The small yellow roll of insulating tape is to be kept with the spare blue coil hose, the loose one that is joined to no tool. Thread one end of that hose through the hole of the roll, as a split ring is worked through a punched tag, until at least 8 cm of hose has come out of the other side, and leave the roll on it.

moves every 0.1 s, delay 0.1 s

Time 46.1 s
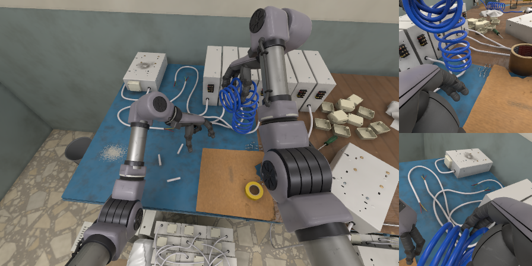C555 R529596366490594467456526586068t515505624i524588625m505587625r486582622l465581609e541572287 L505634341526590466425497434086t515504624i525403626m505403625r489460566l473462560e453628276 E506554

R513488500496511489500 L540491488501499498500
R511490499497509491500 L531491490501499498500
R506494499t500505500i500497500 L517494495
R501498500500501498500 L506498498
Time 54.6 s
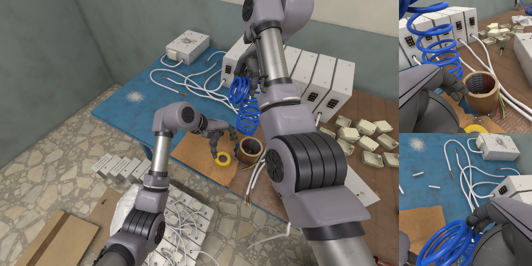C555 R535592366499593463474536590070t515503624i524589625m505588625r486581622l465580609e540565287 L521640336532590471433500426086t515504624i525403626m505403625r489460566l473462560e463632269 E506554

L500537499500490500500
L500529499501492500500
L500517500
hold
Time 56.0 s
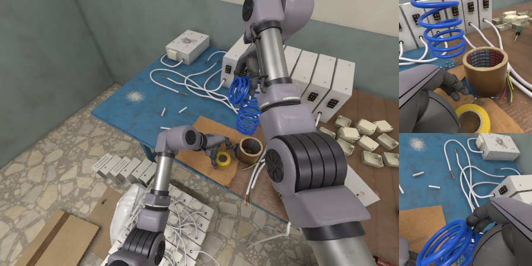C555 R535592366499593463474536590070t515503624i524589625m505588625r486581622l465580609e540565287 L521655336535590474440500420086t515504624i525403626m505403625r489460566l473462560e462639260 E506554

L500508500
hold
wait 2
Lt500497500i500502500m500504500
Lt500493500i499506500m500507500
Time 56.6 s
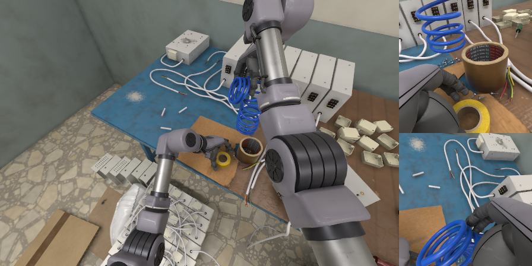C555 R535592366499593463474536590070t515503624i524589625m505588625r486581622l465580609e540565287 L521656336535590475440501420085t515503624i525404626m505403625r489460566l473462560e462640259 E506554

Lt500490500i499509500m500510500
Lt500489500i499510500m500512500
Lt500489500i499510500m500512500
Lt500489500i499511500m500499500
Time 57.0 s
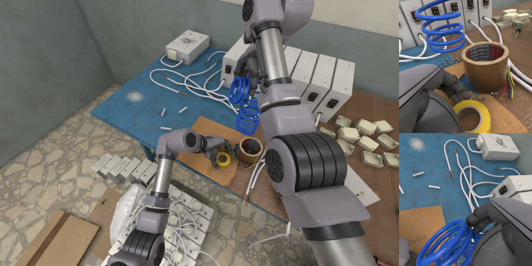C555 R535592366499593463474536590070t515503624i524589625m505588625r486581622l465580609e540565287 L521656336535590475440501420061t515491625i524415626m505414625r489460566l473462560e462640259 E506554

Lt500501500i500499500m500499500
Lt500497500i500499500m500501500r500500498l500500499
Lt501495500i500500499m500504500r500500497l500500497
Lt501490500i500505500m500506500
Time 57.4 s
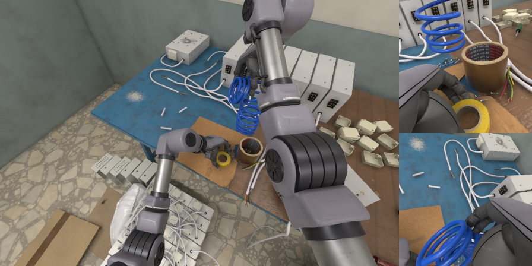C555 R535592366499593463474536590070t515503624i524589625m505588625r486581622l465580609e540565287 L521656336535590474440500420058t515488625i524416626m505415625r489460565l473462558e462640259 E506554

Lt501490499i499507500m500508500r500500497
Lt500489499i499508500m500508500r500500497l500500498
Lt500487498i499509499m500509499l500500498
Lt501486498r500500497l500500498
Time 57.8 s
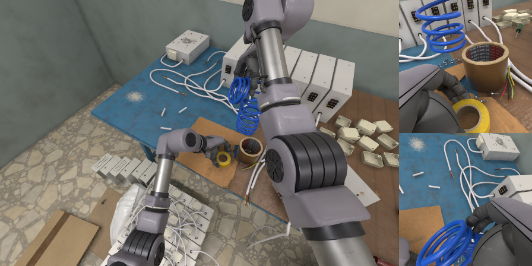C555 R535592366499593463474536590070t515503624i524589625m505588625r486581622l465580609e540565287 L521656336535590475440501420055t515487625i524417626m505416625r489460561l473462555e462640259 E506554

Lt501485498l500500498
Lr500499497l500499498
hold
hold
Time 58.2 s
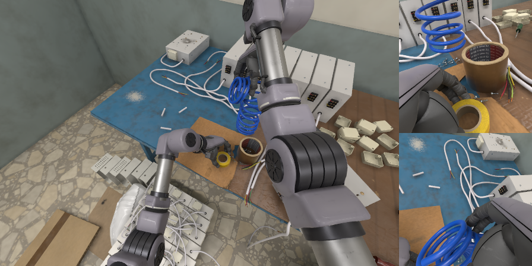C555 R535592366499593463474536590070t515503624i524589625m505588625r486581622l465580609e540565287 L521656336535590474440500420055t514487624i524418625m505417625r488459558l473461553e462640259 E506554

Lm500508499r500499498l500499498
hold
L500497500
L500491500
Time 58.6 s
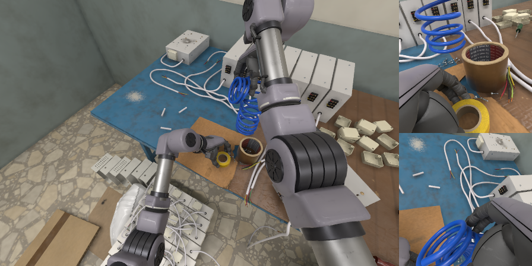C555 R535592366499593463474536590070t515503624i524589625m505588625r486581622l465580609e540565287 L521656336535590474440500420055t514487624i524418625m505417625r488458556l472461551e462640260 E506554

L499481500500501500500
L497473501500502500500
L493469501500505500500
L489467502500508500500
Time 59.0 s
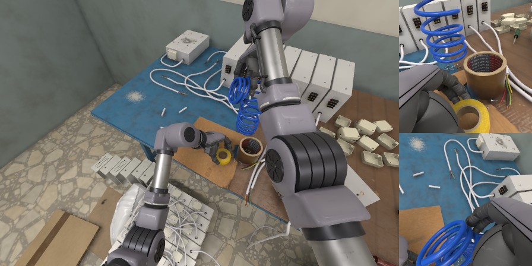C555 R535592366499593463474536590070t515503624i524589625m505588625r486581622l465580609e540565287 L520646336534590473438500422055t514487624i524418625m505417625r488458556l472461551e462637263 E506554

L487468502500509500500
L487469502499509500500
L489473501499509500500
L491479501500507500500
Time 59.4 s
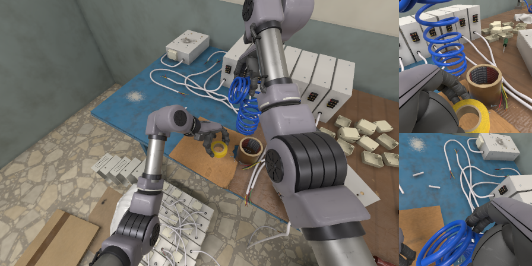C555 R535592366499593463474536590070t515503624i524589625m505588625r486581622l465580609e540565287 L514633337530590468427500431055t514487624i524418625m505417625r488458556l472461551e458631272 E506554

L494486501500504500500
hold
hold
hold
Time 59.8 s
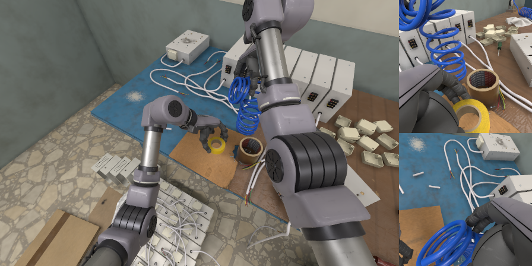C555 R535592366499593463474536590070t515503624i524589625m505588625r486581622l465580609e540565287 L513630337529590468426500433055t514487624i524418625m505417625r488458556l472461551e457629274 E506554

Lt502484498r500499500l500499499
L500499500500501500500
R500498500 L498498504502503498500
R500497500500499500500 L495496508505506496500
R500496500 L492494511508508494500
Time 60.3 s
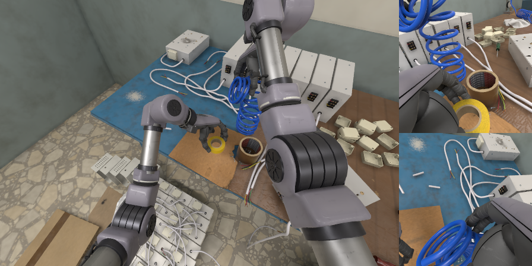C555 R535591366499593463473536590070t515503624i524589625m505588625r486581622l465580609e540564287 L512630338530590469423504436055t515487624i524418625m505417625r488457556l472460550e455628275 E506554

R501495500500499501500 L490492512510511492500
R501494500501499501500 L489492511511512491500
R502494500 L488492509511513492500
R501495500501498500500 L488492507511513492500
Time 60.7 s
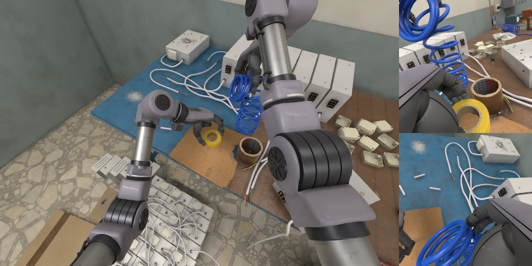C555 R535589366499593464472535589070t515503624i524589625m505588625r486581622l465580609e541563287 L508626343536591477415522452055t515487624i524418625m505417625r488457556l472460550e450626278 E506554

R502494501 L489492507511512492500
R503493502501498501500 L490493506512512492500
R504493502502498501500 L490492505512512493500
R505495504503499500500 L492492504512512493500
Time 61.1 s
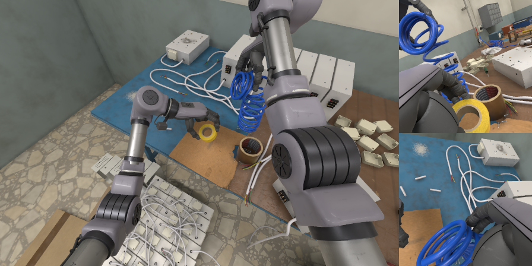C555 R536586366499594465469533589070t515503624i524589625m505588625r486581622l465580609e542560287 L504623346543589486411538473055t515487624i524418625m505417625r488457556l472460550e446624280 E506554

R506498505503499500500 L492491504512512493500
R507501506 L494491503512512492500
R506503505502500500500 L495489504512511492500
R504505504502499499500 L497489504512510492500
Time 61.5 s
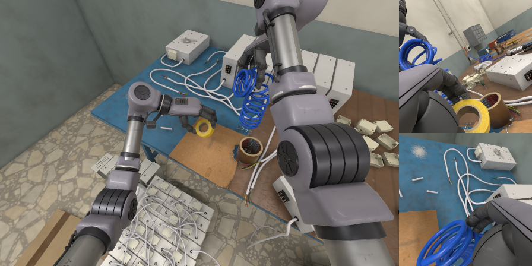C555 R539587368499595468468530590070t515503624i524589625m505588625r486581622l465580609e543558287 L502619347550586493414550495055t515487624i524418625m505417625r488457556l472460550e444621282 E506554

R501509503 L497488503513510492500
R499508500500498499500 L499487503513510491500
R497508499499498499500 L501486504513510491500
R496506497498497499500 L503485504513510491500
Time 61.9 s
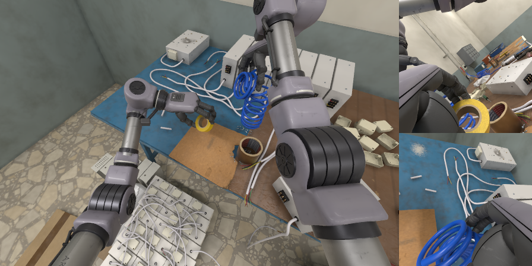C555 R539590369501595469466530589070t515503624i524589625m505588625r486581622l465580609e543561287 L501613349560580501421559517055t515487624i524418625m505417625r488457556l472460550e443617285 E506554

R496504496498497499500 L504483504513510490500
R496502496498498499500 L506483504513509490500
R496502496498498500500 L507482503513508490500
R496501497498498500500 L510480503513508490500
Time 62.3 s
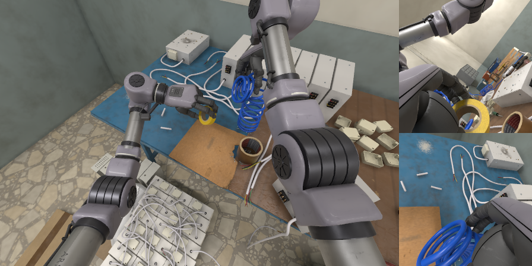C555 R537592367503594466463533587070t515503624i524589625m505588625r486581622l465580609e542561287 L504605351573568507436564542055t515487624i524418625m505417625r488457556l472460550e445612288 E506554

R497501497 L512478503513508490500
R497500497499498500500 L514477503513508490500
R497501497499498500500 L516476502513508489500
R497500497 L519474501512508489500
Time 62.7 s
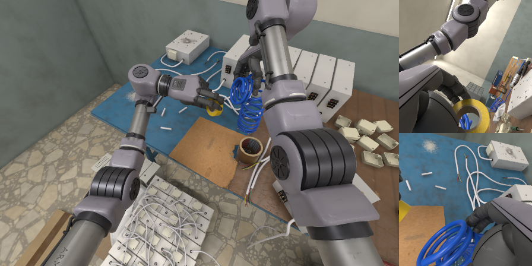C555 R536592366504593464461534586070t515503624i524589625m505588625r486581622l465580609e541562287 L510596352582557510449564558055t515487624i524418625m505417625r488457556l472460550e449604291 E506554

R498500497499499500500 L521472500512508489500
R498501498 L518476499510506491500
R498500498499499500500 L515481499508504493500
L509490499
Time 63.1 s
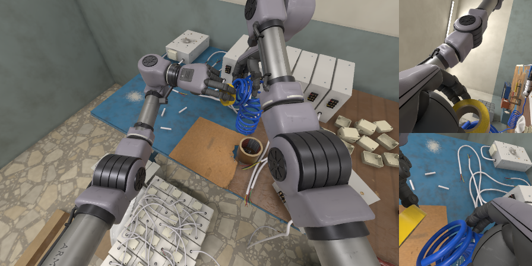C555 R535592365504593463460535584070t515503624i524589625m505588625r486581622l465580609e541564287 L518585352590543509464559572055t515487624i524418625m505417625r488457556l472460550e454596294 E506554

L504495500502501499500
L500500500
L499500500500500500500
hold
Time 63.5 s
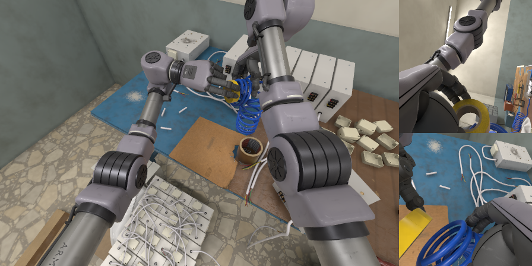C555 R535592365504593463460535584070t515503624i524589625m505588625r486581622l465580609e541563287 L519584352590543509465559573055t515487624i524418625m505417625r488457556l472460550e455594294 E506554

hold
hold
L503501501
R500500500500501499500 L507502501501500500500
L511502501502500501500
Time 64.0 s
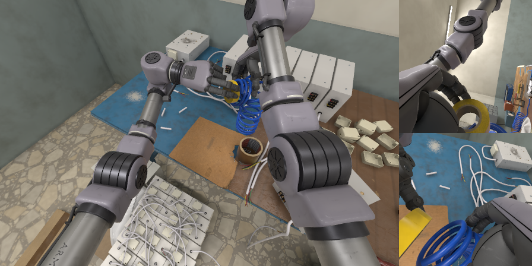C555 R535592365505593463460536585070t515503624i524589625m505588625r486581622l465580609e541564287 L520585352590543509465559573055t515487624i524418625m505417625r488457556l472460550e456594294 E506554

R500500500500502500500 L512502502503500501500
L510501502502499500500
L508500502500499500500
L505499503497497499500
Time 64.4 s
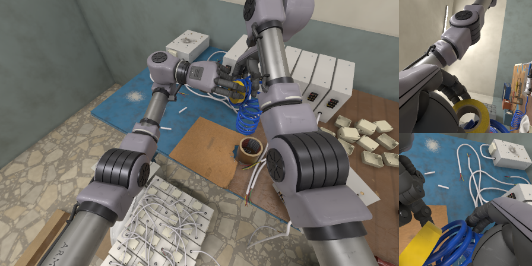C555 R535592365504593463462535585070t515503624i524589625m505588625r486581622l465580609e541564287 L524585353590543511464557574055t515487624i524418625m505417625r488457556l472460550e458592294 E506554

L503496504494496497500
L501496504493495496500
L501495504493494495500
L500496503494491494500
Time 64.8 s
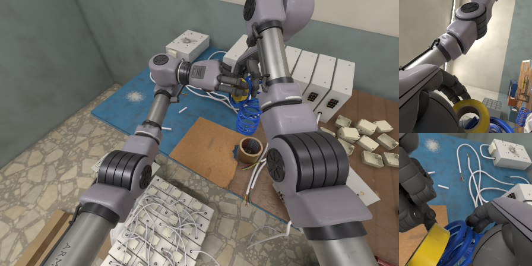C555 R535592365504593463462536585070t515503624i524589625m505588625r486581622l465580609e541564287 L525584354591540513462565566055t515487624i524418625m505417625r488457556l472460550e458595293 E506554

R500500501 L499498502496489492500
R500501501500501500500 L498500500499488490500
R500500501501501500500 L497501499502487489500t500485498m500509498
R500501501 L497502499503486489500
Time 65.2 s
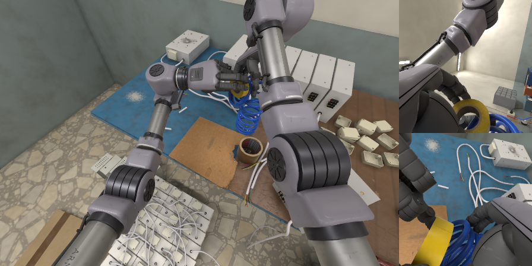C555 R535592365504593464463535586070t515503624i524589625m505588625r486581622l465580609e541564287 L524583355592529528460571558055t515487624i524418625m505417625r488457556l472460550e458610287 E506554

R499501502502501500500 L498502499504487489500
L499501500503489491500
R500500502 L499501500502491493500
R500500501
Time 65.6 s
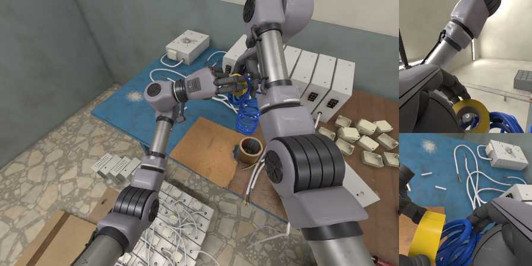C555 R535593366503594465463534587070t515503624i524589625m505588625r486581622l465580609e540566287 L523583356589516544460574554055t514488624i524418625m505418625r488457556l472460550e460621280 E506554

hold
hold
hold
hold
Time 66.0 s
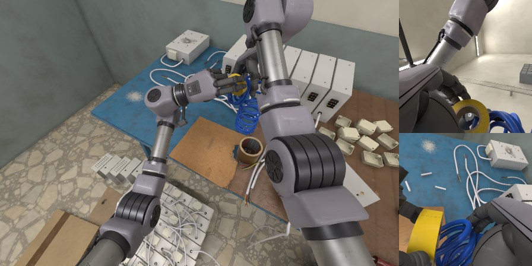C555 R535593366503594465463534587070t515503624i524589625m505588625r486581622l465580609e540566287 L523583356588515545460575554055t514488624i524418625m505418625r488457556l472460550e460622279 E506554

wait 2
R500500501501501500500 L500501501500497498500
R500501502502501500500 L500502502501493495500
R500502503503501500500 L500503504501488492500
R499503505504502500500 L500503507500486491500
R498506509507503500500 L499505515496486492500
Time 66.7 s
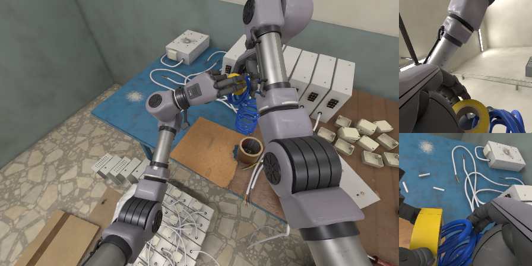C555 R535593367502595468464531588070t515503624i524589625m505588625r486581622l465580609e540569287 L523583357583508555460577550055t514488624i524418625m505418625r488457556l472460550e462627274 E506554

R498507512509504501500 L498506522491487493500t502484498i500507500m500508498
R497509514511505501500 L497506527487488494500
R497509515512506501500 L497508528484490496500
R496510515512505501500 L496509529483492497500
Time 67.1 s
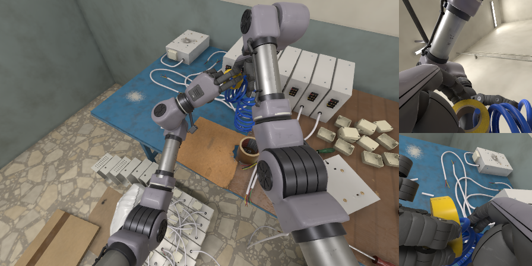C555 R533597373499599483471516594070t515503624i524589625m505588625r486581622l465580609e538579286 L522586369572511569461588528055t515488624i524418626m505418625r488457556l472460550e464628272 E506554

R497510516512505501500 L495510529483492497500
R497510516512505501500 L495511529483492497500
R497510514511505501500 L495512528482492497500
R497509513511505501500 L495511526482493497500
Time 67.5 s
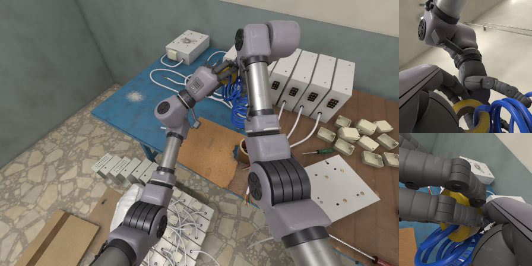C555 R532602380497600500478500598070t515503624i524589625m505588625r486581622l465580609e536588285 L519592381565525571463593501055t515488624i524418626m505418625r488457556l472460550e464625275 E506554

R496509513511504501500 L495511525482493498500
R496509513510504501500 L495512524482493498500
R497509513510504501500 L495513524482492498500
R497509512510504501500 L495514523482492498500
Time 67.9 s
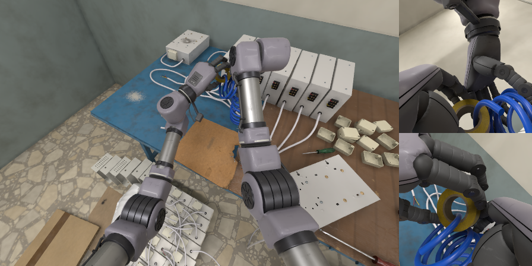C555 R530605386496599514484485598070t515503624i524589625m505588625r486581622l465580609e534594283 L517597391560541569468591473055t515488624i524418626m505418625r488457556l472460550e463621279 E506554

R497509512510504501500 L495514522482493498500
R496509512510504501500 L495514521482494498500
R496508512510503501500 L495514520483493498500
R497507509508503501500 L495511516486494498500
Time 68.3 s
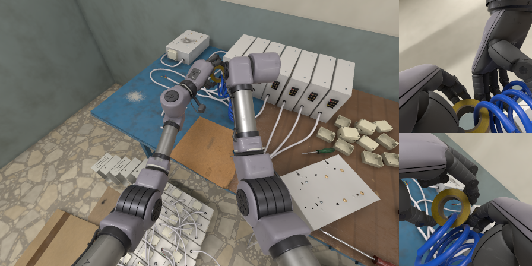C555 R529609391495596527490473596070t515503624i524589625m505588625r486581622l465580609e532599281 L515603398556554563474583451055t515488624i524418626m505418624r488457556l472460550e460615284 E506554

R499505507506502501500 L496510511489495498500
R499504504503501500500 L498505507493497499500
R500501502
hold
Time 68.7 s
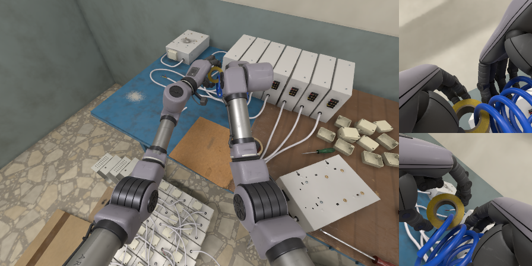C555 R528611394495594533492466594070t515503624i524589625m505588625r486581622l465580609e531601280 L514606402553561558479576439055t515488624i524418626m505418624r488457556l472460550e459611286 E506554

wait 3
L500500500
hold
hold
Lt500490499i500504500m500505499
Lt500498500i500501500m500501500
Lt500501500i500499500m500499500
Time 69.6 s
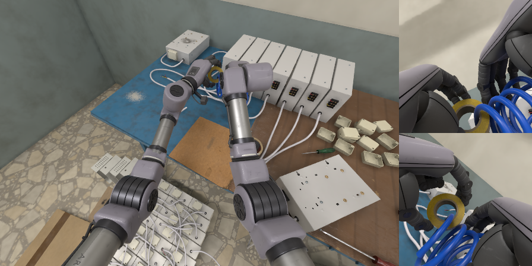C555 R529611394495594533492466594070t515503624i524589625m505588625r486581622l465580609e531601280 L514606402553561558479576439056t515488624i524418626m505417624r488457556l472460550e459612286 E506554

hold
Lt500501500i500499500m500499500
Li500499500m500499500
Lt500504500i500496500m500496500
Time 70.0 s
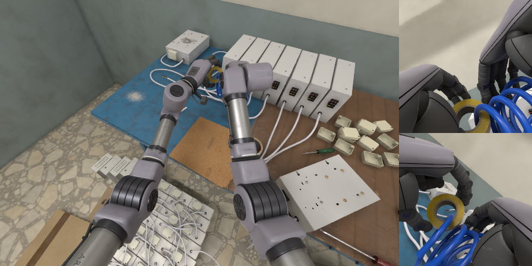C555 R529611394495594533492466594070t515503624i524589625m505588625r486581622l465580609e531601280 L514606402553561558479576439060t515491624i524416626m505416625r488457556l472460550e459612286 E506554

Lt500508500i501493500m500492500r500502504l500502504
Lt500510500i501490500m500490501r500501505l500501504
Lr500501505l500501504
Lm500497500r500501506l500501505
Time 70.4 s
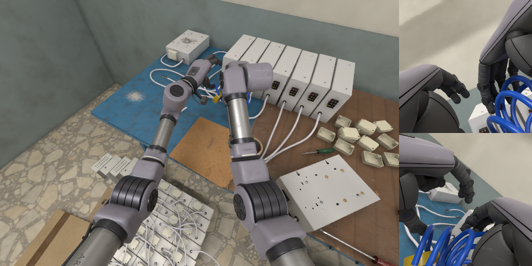C555 R529611394495594533492466594070t515503624i524589625m505588625r486581622l465580609e531601280 L514606402553561558479576439079t515500624i525407626m505406625r488459561l473461554e459612286 E506554

hold
Lr500501504l500501504
hold
L497498499
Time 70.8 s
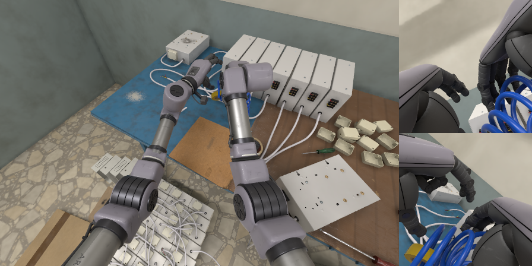C555 R529611394495594533492466594070t515504624i524589625m505588625r486581622l465580609e531601280 L514606402553561558479576439081t515501624i525406626m505406625r489460566l473462559e459612286 E506554

L491493497501501500500
L483486494501501499500
L474480489501501499500
L467477485500501501500
